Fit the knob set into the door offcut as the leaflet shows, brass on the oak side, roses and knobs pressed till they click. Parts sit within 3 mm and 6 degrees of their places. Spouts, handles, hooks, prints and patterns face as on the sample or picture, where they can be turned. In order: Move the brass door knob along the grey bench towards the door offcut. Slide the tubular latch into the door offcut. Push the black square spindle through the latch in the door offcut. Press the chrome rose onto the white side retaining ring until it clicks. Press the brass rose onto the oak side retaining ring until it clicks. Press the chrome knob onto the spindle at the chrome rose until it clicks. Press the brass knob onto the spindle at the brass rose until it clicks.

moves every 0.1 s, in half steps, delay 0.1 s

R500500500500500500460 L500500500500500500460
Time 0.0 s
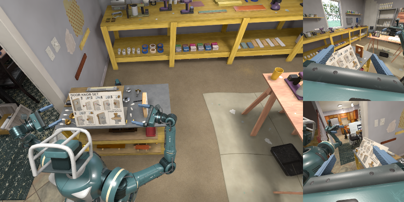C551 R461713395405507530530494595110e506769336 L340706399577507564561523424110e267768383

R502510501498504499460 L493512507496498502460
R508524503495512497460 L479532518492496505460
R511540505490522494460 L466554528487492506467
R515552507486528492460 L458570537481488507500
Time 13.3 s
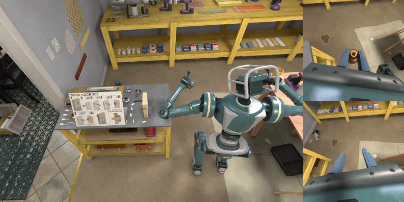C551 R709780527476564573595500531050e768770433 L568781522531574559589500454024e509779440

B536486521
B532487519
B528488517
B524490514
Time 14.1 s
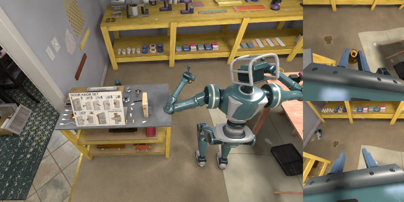C551 R710780554470564570592500540050e777770466 L570781537526574562593500462024e518779450

B505498503
B502499502
B503499503
B506497506
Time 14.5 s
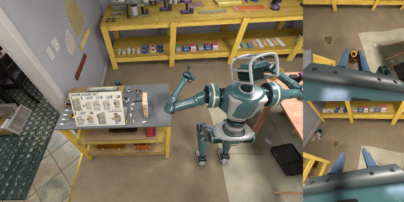C551 R709780556469564570591500540050e777770469 L569781537525574562593500463024e519779450

B509495510
B513493514
B517492518
B520491521
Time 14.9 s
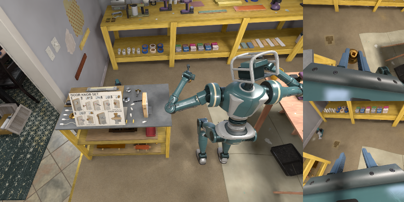C551 R708780564466564569590500544050e779770480 L568781539522574563594500467024e521779450

B523489525
B527487529
B530486532
B533485535
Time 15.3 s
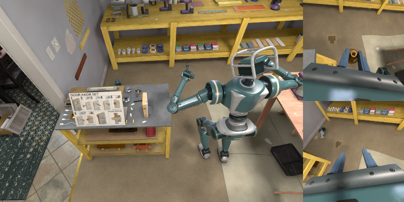C551 R703780578461564566586500550050e780770495 L566781543518574565596500474024e525779451

B536484538
B539482542
B542481545
B545480548
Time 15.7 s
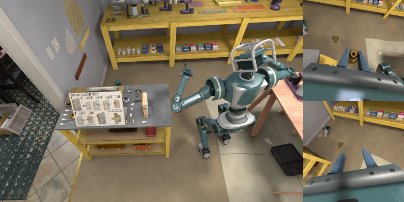C551 R692780603453564560579500562050e779770535 L561781550509574567599500487024e533779453

B548479550
B550478553
B553477556
B555476558
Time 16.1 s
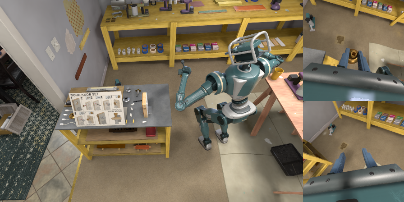C551 R674780630444564552568500574050e771770577 L554781556498574567600500503024e542779456

B557475560
B559475562
B561474564
B562473566
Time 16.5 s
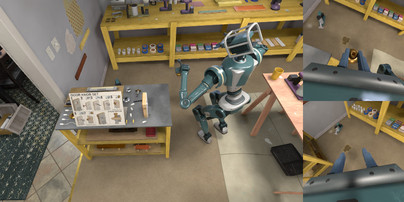C551 R649780658435564540552500585050e754770624 L544781563485574565598500522024e552779462

B564473568
B566473569
B567472570
B567471572
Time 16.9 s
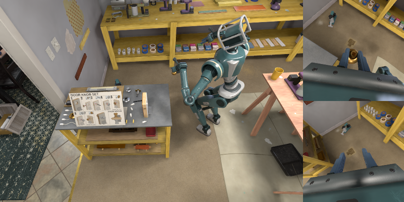C551 R615780682428564525533500594050e725770671 L532781567472574561591500542024e561779470

B568471573
B569471573
B570471573
B570471573
